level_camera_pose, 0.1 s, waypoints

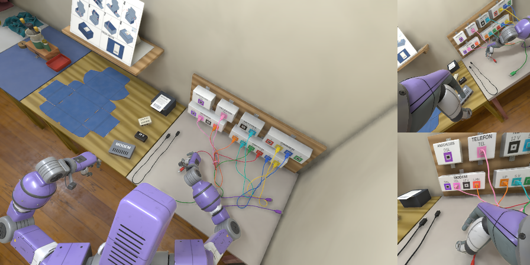R 50 1208 542, -47 77 42, 67 0 75, 16, tips 15 25 124, 15 68 126, 6 44 74, -10 40 66. L -356 987 366, 1 100 0, -56 1 -83, 15, tips 15 -25 124, 15 -68 125, 6 -43 75, -10 -40 67. Base. Camera 1251, 9 86 50, 99 -10 0
R513802386453577542567500575016t500500500i500500500m500500500r500500500 L411747341501600500444501417015t500500500i500500500m500500500r500500500 B500500500

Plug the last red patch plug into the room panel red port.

R513800383437572528540501591016t500501500 L411747341501600500445501417016t500501500i501500500r500499499 B499500500
